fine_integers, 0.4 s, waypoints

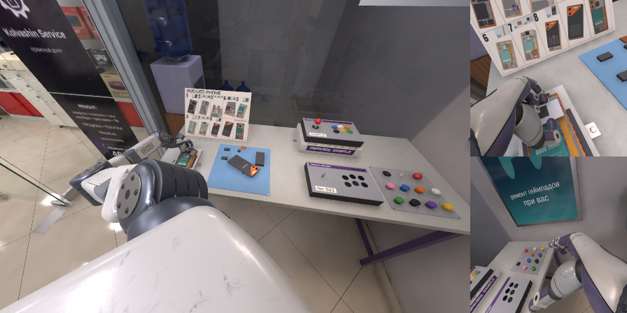R 529 -134 417, 58 58 -57, 73 -68 7, 96, tips 15 -12 123, 21 106 124, 4 106 125, -13 107 122, -28 104 102. L 225 745 31, 24 -26 -94, -67 -75 4, 19, tips 17 -24 106, 17 -70 108, 7 -45 65, -10 -42 57, -22 -41 52. Base. Head 57 46. Camera 93 68 671, 37 58 -72, 84 -54 0
52878,-13354,41654,-23045,-10564,-12439,9600,1494,-1202,12307,2112,10564,12424,394,10632,12533,-1255,10668,12163,-2815,10435,10223,22492,74533,3089,27530,-10404,4756,1861,1708,-2368,10638,1739,-6970,10776,655,-4489,6475,-976,-4181,5728,-2158,-4085,5233,0,0,0,10021,8037

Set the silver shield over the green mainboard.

52867,-13349,41642,-23045,-10566,-12439,9600,1492,-1200,12307,2113,10562,12425,393,10631,12533,-1256,10666,12164,-2816,10434,10224,22574,74648,2617,27522,-10406,4775,333,1703,-2707,10514,1721,-6584,10586,656,-4498,6476,-987,-4162,5780,-2102,-4042,5268,-4,0,0,10019,8036
